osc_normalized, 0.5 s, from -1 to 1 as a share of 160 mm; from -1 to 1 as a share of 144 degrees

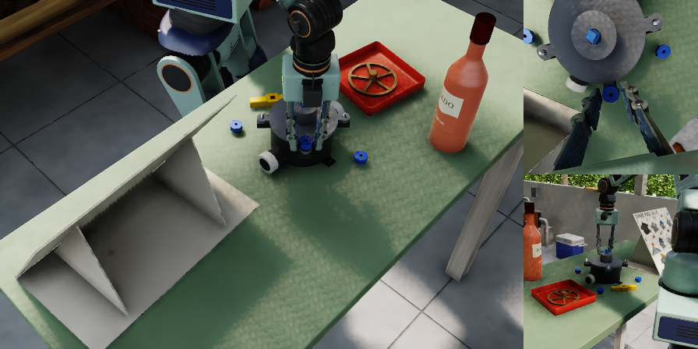R 368 -410 104, 0 -1 -100, 92 39 0, 34. Camera 590 -1219 992, -23 60 -77, 93 36 0

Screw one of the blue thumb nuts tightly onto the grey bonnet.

[0.000, 0.001, -0.002, 0.002, -0.004, -0.268, 0.72]
